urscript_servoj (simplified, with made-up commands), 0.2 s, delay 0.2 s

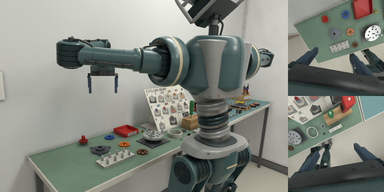R joints 100 80 -89 126 -82 98 -134, 337 -329 326, -1 0 -100, 1 -100 0, 110. L joints 102 74 -93 117 97 -96 24, 381 332 324, 0 0 -100, -34 -94 0, 110. Torso joints 501. Base. Camera -569 669 503, 84 -50 -20, -51 -86 2
right: servoj([1.7477, 1.4010, -1.5478, 2.2078, -1.4267, 1.7175, -2.3325])
right: rq_move(0)
left: servoj([1.7836, 1.2968, -1.6208, 2.0458, 1.6971, -1.6823, 0.4124])
left: rq_move(0)
set_torso([0.501])
set_base([0.000, 0.000, 0.0000])

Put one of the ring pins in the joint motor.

right: servoj([1.7479, 1.4032, -1.5475, 2.2089, -1.4265, 1.7174, -2.3336])
left: servoj([1.7843, 1.2973, -1.6202, 2.0483, 1.6971, -1.6827, 0.4144])
set_base([0.015, 0.023, -0.0170])
